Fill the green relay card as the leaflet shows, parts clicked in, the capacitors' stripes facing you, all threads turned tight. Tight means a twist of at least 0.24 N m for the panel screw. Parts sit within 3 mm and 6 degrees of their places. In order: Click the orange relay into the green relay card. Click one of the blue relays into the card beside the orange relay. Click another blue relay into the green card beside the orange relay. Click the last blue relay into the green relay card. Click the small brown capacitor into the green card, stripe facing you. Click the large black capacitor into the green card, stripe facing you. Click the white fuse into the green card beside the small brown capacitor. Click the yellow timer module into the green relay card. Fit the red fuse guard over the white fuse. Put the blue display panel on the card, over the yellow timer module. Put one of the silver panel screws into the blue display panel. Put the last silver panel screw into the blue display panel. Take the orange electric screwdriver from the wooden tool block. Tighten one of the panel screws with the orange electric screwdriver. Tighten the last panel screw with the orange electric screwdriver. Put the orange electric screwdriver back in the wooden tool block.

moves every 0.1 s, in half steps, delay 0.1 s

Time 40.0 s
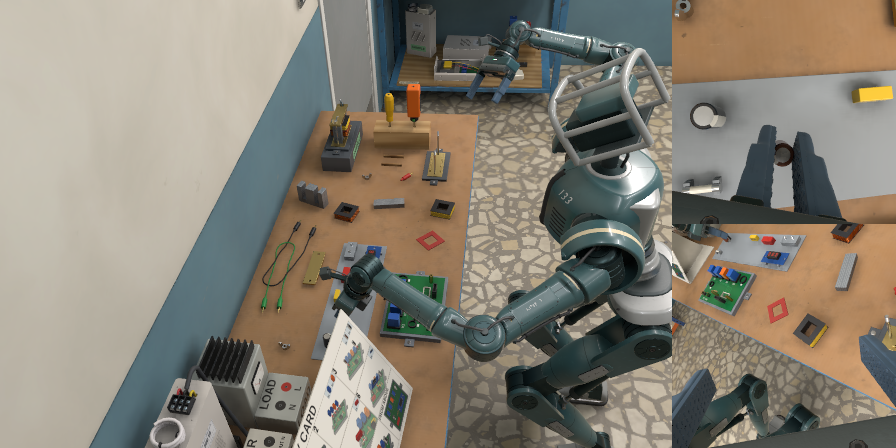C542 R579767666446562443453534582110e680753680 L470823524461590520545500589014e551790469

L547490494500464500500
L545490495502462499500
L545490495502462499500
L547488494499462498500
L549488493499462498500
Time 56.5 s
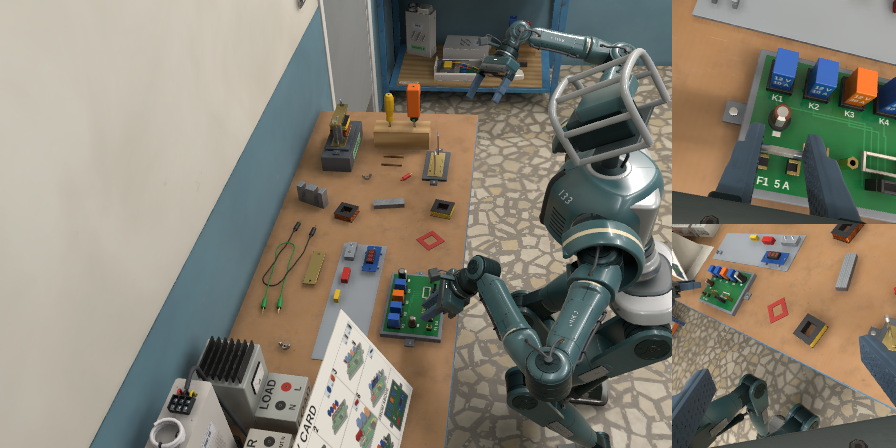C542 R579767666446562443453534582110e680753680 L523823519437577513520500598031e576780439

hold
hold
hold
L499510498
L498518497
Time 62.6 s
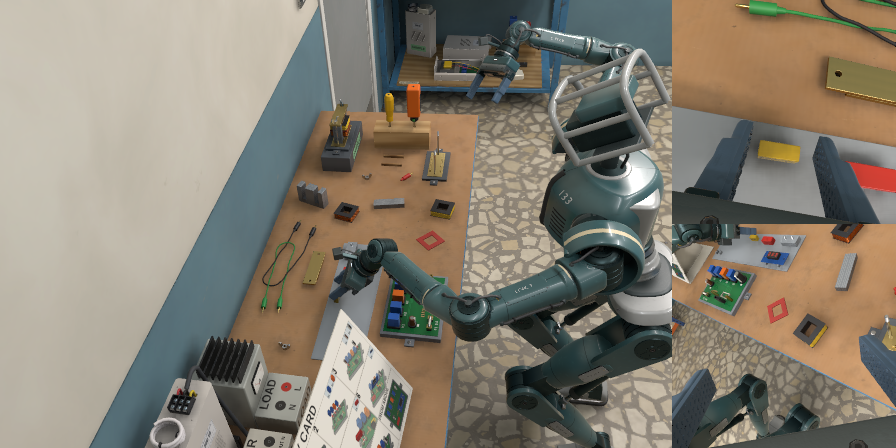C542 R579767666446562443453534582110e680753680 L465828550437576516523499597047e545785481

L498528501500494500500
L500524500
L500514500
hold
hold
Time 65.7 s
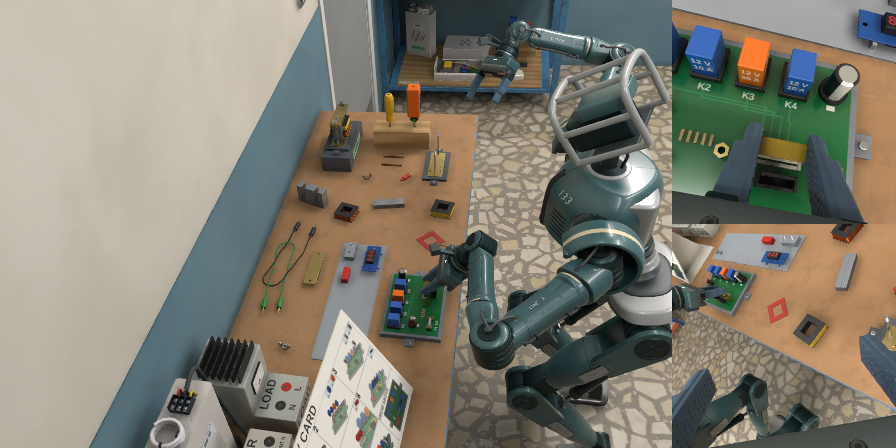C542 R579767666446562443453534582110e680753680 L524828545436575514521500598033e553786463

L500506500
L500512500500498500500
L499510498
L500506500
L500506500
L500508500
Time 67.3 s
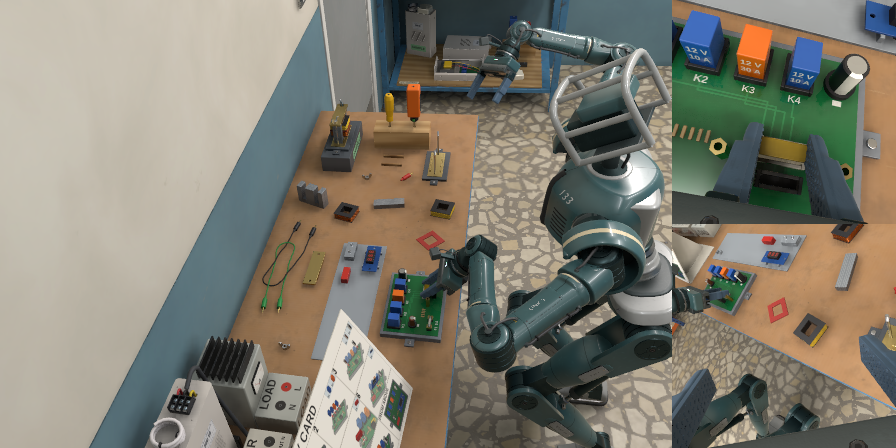C542 R579767666446562443453534582110e680753680 L524831545435575513520500598033e554788463

L502492499
hold
L502492499500500500500
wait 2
L502492499500500500510
L502492499500500500505
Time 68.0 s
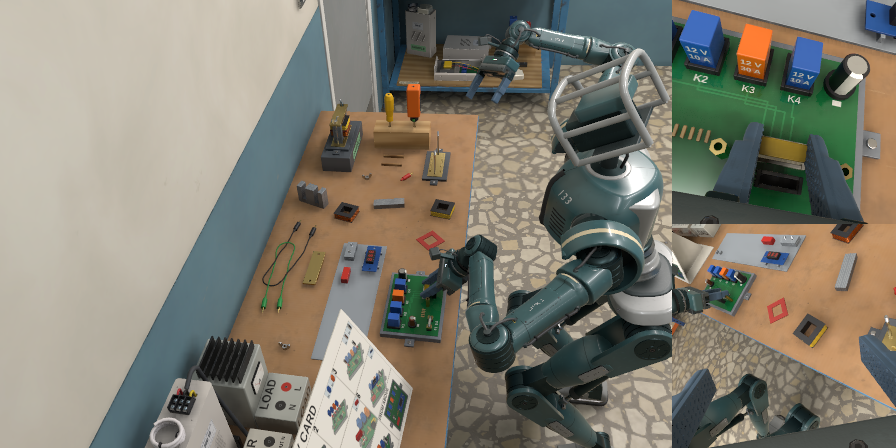C542 R579767666446562443453534582110e680753680 L524831545436575513520500598033e554788463

hold
hold
L500496500
L500478500
L495460503500500500503
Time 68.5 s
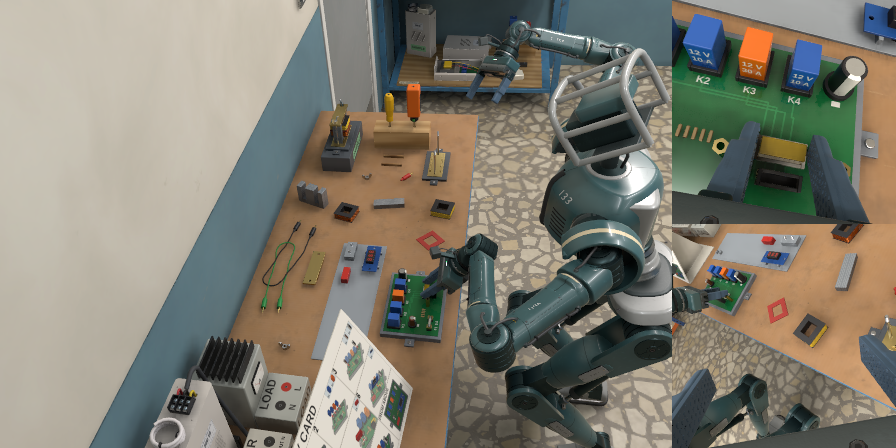C542 R579767666446562443453534582110e680753680 L525830545436575513520500598038e554788463

L475450512e488468511
L450452522499500498505
L427472530
L415494537500500500504
L412506539
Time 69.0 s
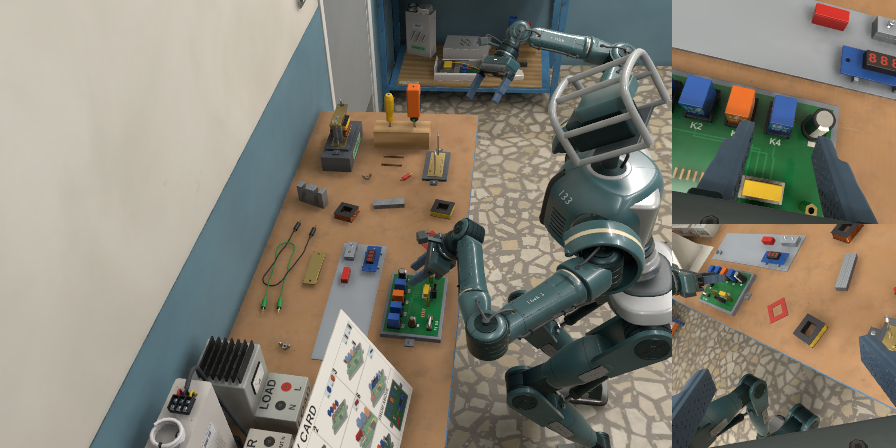C542 R579767666446562443453534582110e680753680 L515819549436576513520500598045e550782467

L412508539500502500504
L412508539e481500548
L412508539500500500504e481498552
L409510538e482496557
L411512537500502500503e484500560
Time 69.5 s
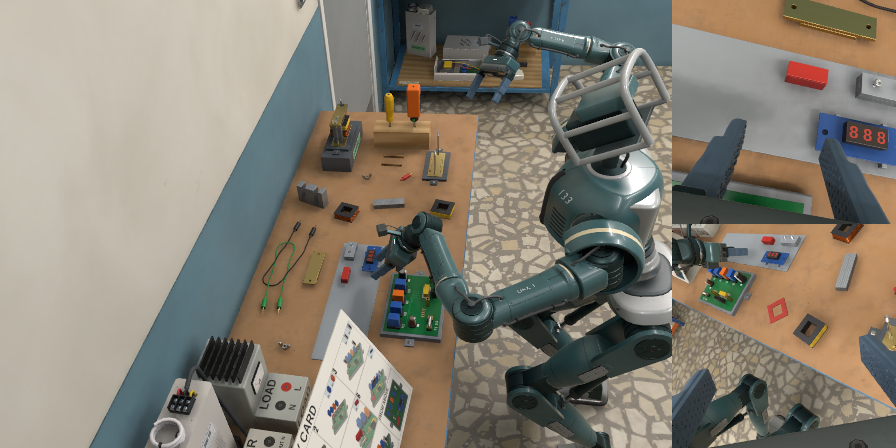C542 R579767666446562443453534582110e680753680 L491821560437576513521500598057e545782480

L417514536
L427520533
L454532520
L480538509
L497526502
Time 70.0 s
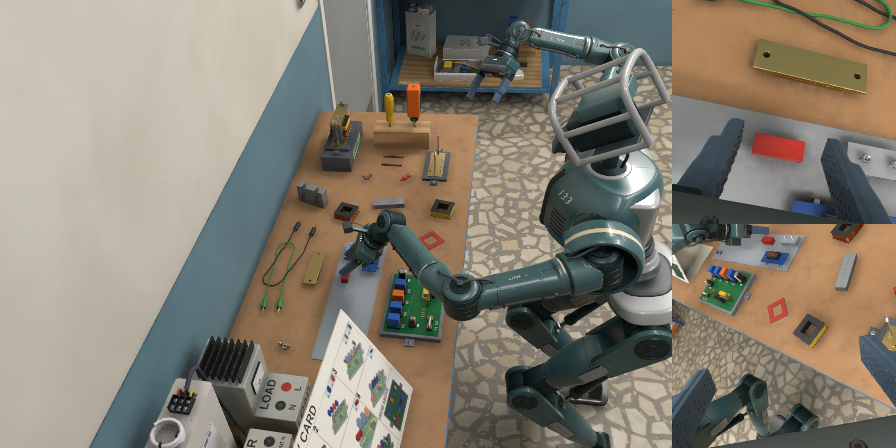C542 R579767666446562443453534582110e680753680 L471825569438577514521499598060e542783495

hold
L500502500
hold
L500504500
L500514500
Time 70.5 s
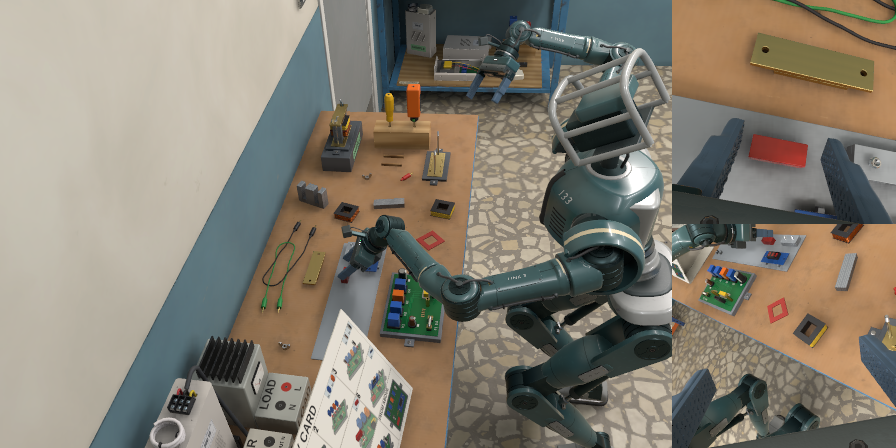C542 R579767666446562443453534582110e680753680 L471828569437576514521499598060e542785496

L497526499500498500500
L497530499
L500526500
L501516502
L500506500
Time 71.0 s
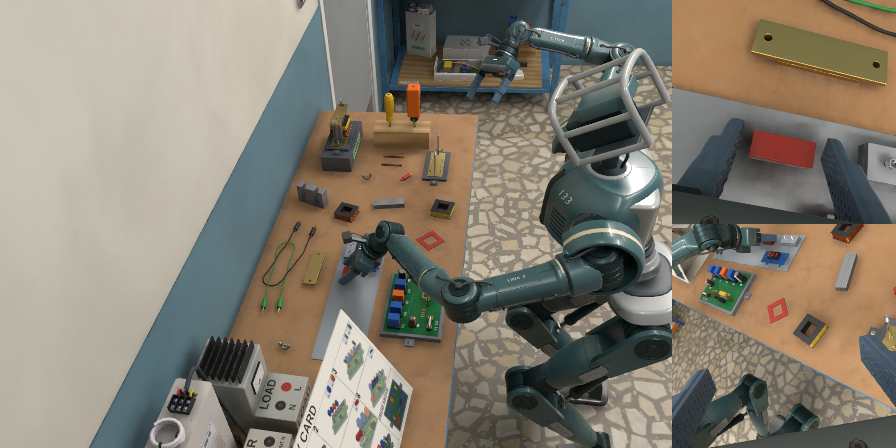C542 R579767666446562443453534582110e680753680 L470834569437577514520499598060e542788496

hold
L500500500500500500460
L500500500500500500460
L500500500500500500460
L500500500500500500460
L500500500500500500490
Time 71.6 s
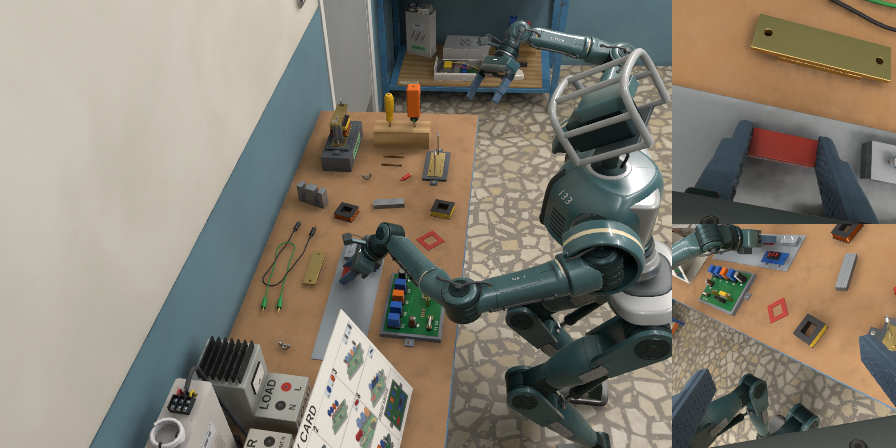C542 R579767666446562443453534582110e680753680 L470835569437576514520499598046e542788496

L500500500500500500490
L500496500500500500490
L500476500
L504456495
L528456472
L553464449
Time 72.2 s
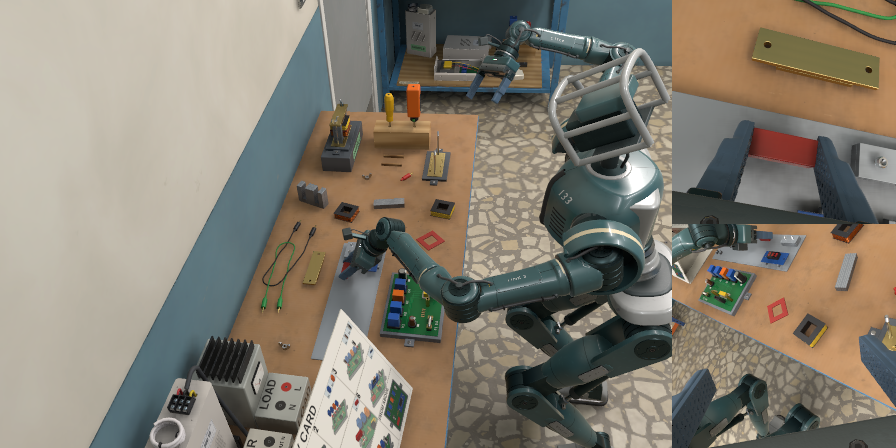C542 R579767666446562443453534582110e680753680 L472829568437576514521499598046e542786496

L567474436
L573480430
L575484429
L575482429e535486416
L575482429e539484420
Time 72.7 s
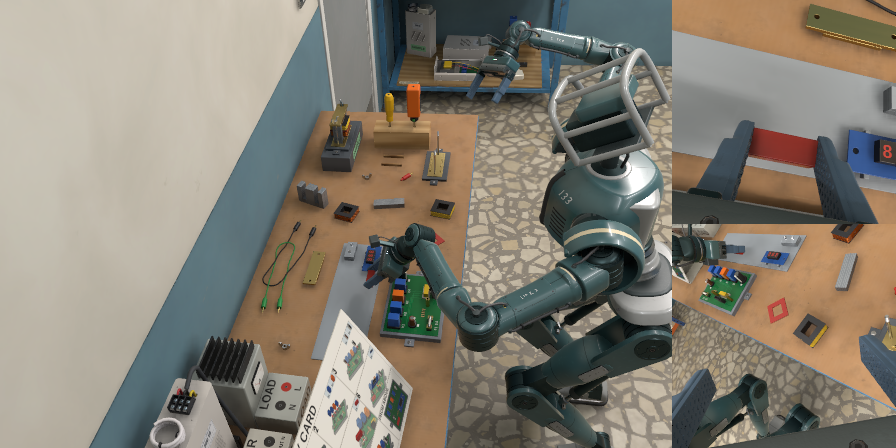C542 R579767666446562443453534581110e680753680 L490823550436576514521500598046e547784474

L577482428e545488421
L577484428e550488423
L575484429e555484427
L575484429
L576490431
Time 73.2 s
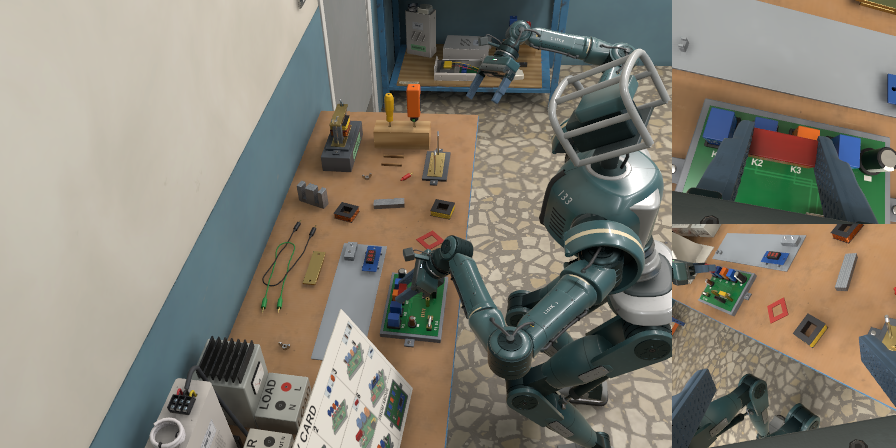C542 R579767666446562443453534582110e680753680 L510818531436576514521500598046e560780453

L566514439
L554540450
L533552469
L514548488
L503528498
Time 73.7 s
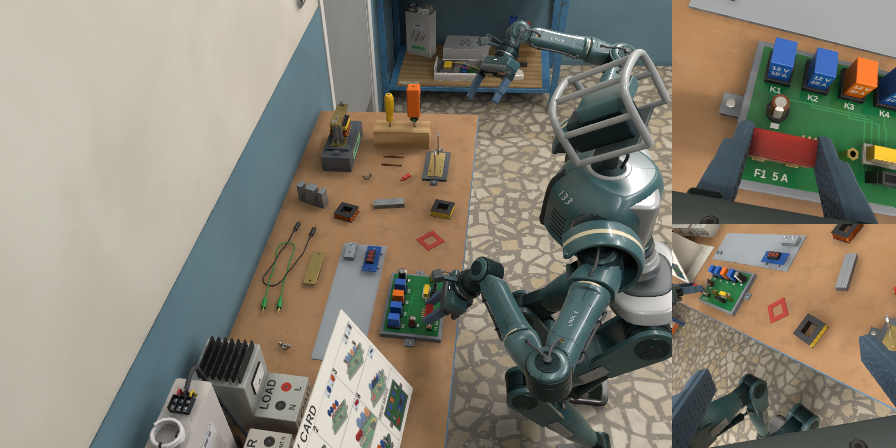C542 R579767666446562443453534582110e679753680 L524825519437576513520500598046e576780439

hold
hold
hold
L500506500
L499510498
L499510498
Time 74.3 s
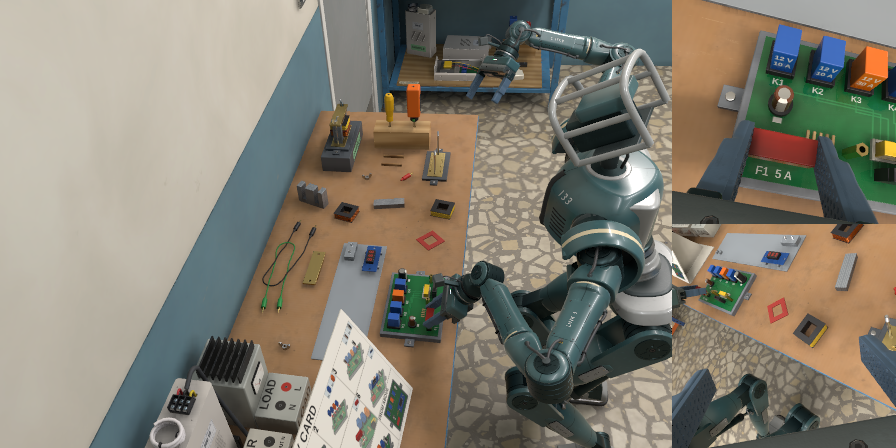C542 R579767666446562443453534582110e680753680 L524828519437576513521500598046e576781439

L500506500
L500506500
L500508500
L500516500
L500522500
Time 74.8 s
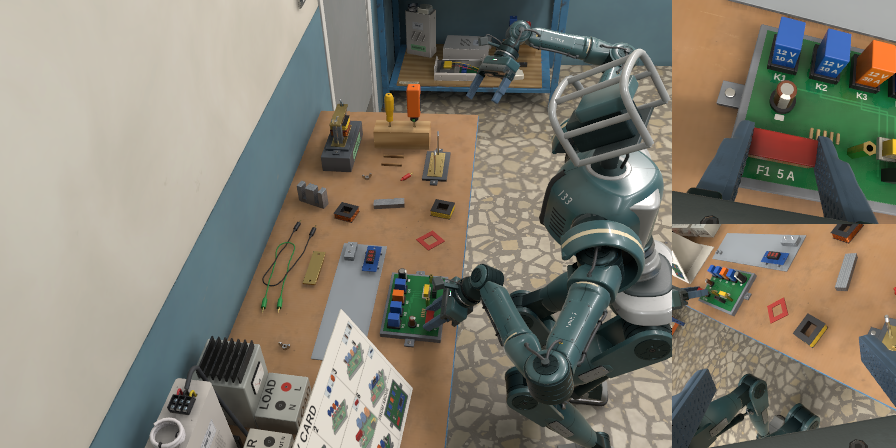C542 R579767666446562443453534582110e680753680 L524830519437576513520500598046e576782439

L500516500
hold
hold
L497516499
L496524500
L493534500500500496500
